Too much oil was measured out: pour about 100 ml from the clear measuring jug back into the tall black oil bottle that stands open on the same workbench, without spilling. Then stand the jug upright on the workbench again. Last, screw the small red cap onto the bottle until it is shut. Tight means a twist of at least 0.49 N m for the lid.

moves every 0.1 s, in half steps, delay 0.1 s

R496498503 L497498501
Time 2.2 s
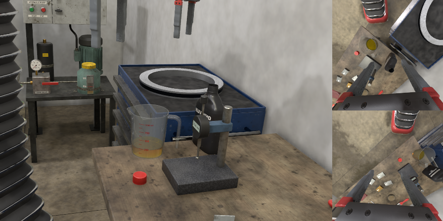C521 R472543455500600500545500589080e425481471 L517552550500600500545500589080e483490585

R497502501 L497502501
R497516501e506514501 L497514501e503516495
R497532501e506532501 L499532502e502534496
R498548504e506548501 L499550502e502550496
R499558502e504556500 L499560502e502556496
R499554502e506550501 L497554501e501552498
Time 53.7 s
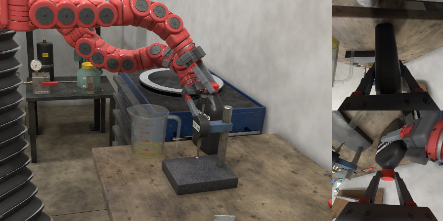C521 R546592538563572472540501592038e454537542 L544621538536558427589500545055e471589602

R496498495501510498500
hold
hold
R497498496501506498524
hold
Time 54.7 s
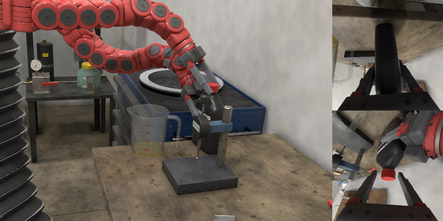C521 R545592538562572469545500589062e455538545 L544621538538558428588500547056e471589602

R453444511500496500500e465496493 L493488508
R442428510499492502500e453504499 L487478520
R441420500499488502500e451514506 L479470530
R446424491500484500500e454522514 L477464538
R453428481498484499500e461520526 L474456547
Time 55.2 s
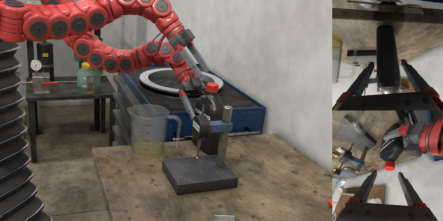C521 R535578540564572472540500592062e446539545 L542617542538558428588500547080e469589605

R457438479497486501500e472510530 L470450556
R463448484497488501500e482502529 L467448557
R471460487499490502500e490498518 L468456551
R480472491 L477464538
R489486494 L483472527
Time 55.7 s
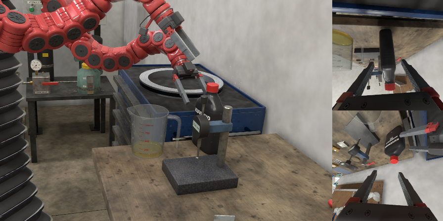C521 R527566536566572479530500595062e438541551 L535607555538558428588500547080e465588614

L489478517
hold
hold
hold
hold
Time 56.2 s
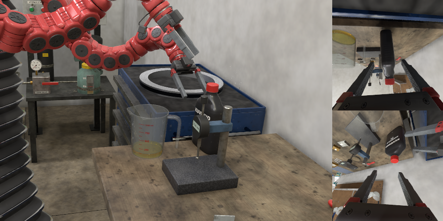C521 R526565536566572479529500596062e438541552 L534605558538558428588500547080e464587617

hold
hold
hold
hold
hold
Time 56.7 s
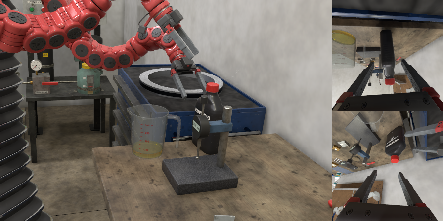C521 R526565536566572479529500596062e438541552 L534605558538558428589500547080e465587617

hold
hold
hold
hold
hold
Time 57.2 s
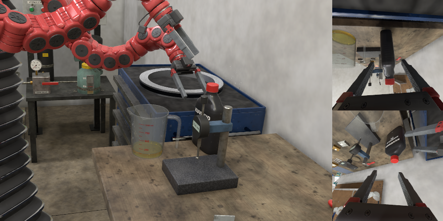C521 R526565536566572479529500596062e438541552 L534605558538558428589500547080e465587617

hold
hold
hold
hold
hold
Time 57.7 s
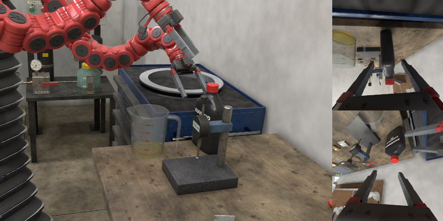C521 R526565536566572479529500596062e438541552 L534605558538558428589500547080e465587617

done
